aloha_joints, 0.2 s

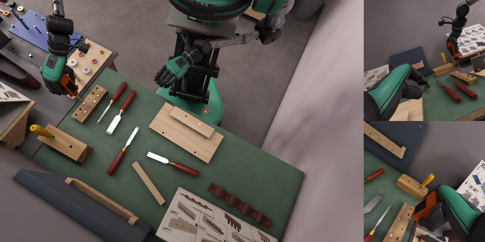R joints 81 97 -91 121 51 -47 58, 447 -414 1009, 11 4 -99, 96 -27 10, 36, tips 8 16 123, 19 65 126, 4 68 126, -14 65 122, -28 61 109. L joints -17 18 -52 128 -45 -28 59, 298 -116 959, 45 -56 -69, -74 20 -64, 0, tips 13 -49 121, 22 -49 125, 3 -49 124, -13 -51 122, -28 -53 110. Torso joints 337. Base. Camera 714 62 1732, -33 -5 -94, -25 97 4
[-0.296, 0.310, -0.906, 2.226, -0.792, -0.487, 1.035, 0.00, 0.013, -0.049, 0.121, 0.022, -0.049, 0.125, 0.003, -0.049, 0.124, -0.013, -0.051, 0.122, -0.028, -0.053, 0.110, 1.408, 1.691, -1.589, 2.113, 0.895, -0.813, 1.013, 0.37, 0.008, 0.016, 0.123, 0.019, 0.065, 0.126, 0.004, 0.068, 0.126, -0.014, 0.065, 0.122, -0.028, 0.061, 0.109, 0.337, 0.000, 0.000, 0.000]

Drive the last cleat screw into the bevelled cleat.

[-0.298, 0.310, -0.906, 2.226, -0.794, -0.486, 1.036, 0.00, 0.021, -0.080, 0.101, 0.018, -0.028, 0.113, 0.005, -0.039, 0.119, -0.013, -0.052, 0.122, -0.027, -0.053, 0.110, 1.409, 1.690, -1.586, 2.115, 0.895, -0.817, 1.012, 0.22, 0.011, 0.057, 0.110, 0.020, 0.041, 0.116, 0.005, 0.054, 0.120, -0.012, 0.058, 0.120, -0.028, 0.061, 0.109, 0.337, 0.000, 0.000, 0.000]
